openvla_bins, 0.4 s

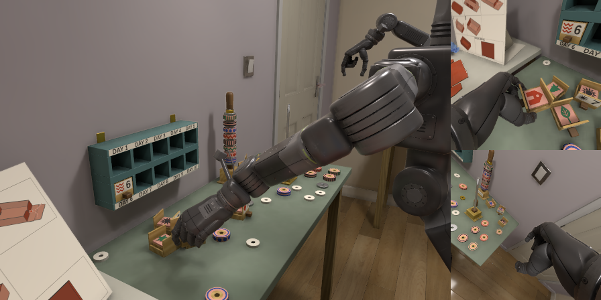R 533 -322 1375, 1 96 29, -94 -9 33, 35, tips 15 13 124, 15 81 126, 6 43 74, -10 40 66, -22 39 59. L -84 207 784, -26 73 63, 82 -17 54, 34, tips 15 -12 124, 15 -79 125, 6 -43 67, -10 -40 59, -21 -40 54. Base. Camera 499, -1 -96 -29

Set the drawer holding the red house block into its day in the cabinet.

128 128 128 128 128 128 93 128 128 128 128 128 128 128 128 128 128 128 128 128 128 128 90 67 123 137 86 125 51 128 128 128 128 128 128 128 128 126 128 127 127 128 128 127 128 128 128
